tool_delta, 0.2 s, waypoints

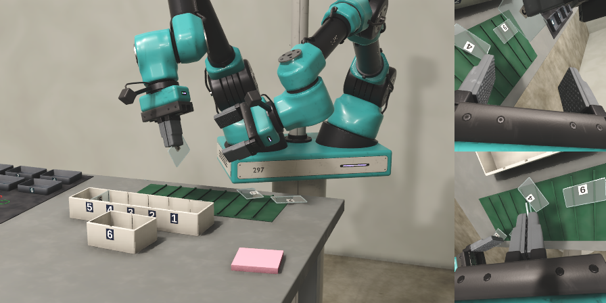R -111 307 1358, 20 92 -32, -84 33 43, 1. L -3 309 1396, -91 40 9, -18 -60 78, 84. Camera 445, 0 24 97, 100 0 0

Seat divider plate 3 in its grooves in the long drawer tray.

R524505513492509495499 L478483483529496475500
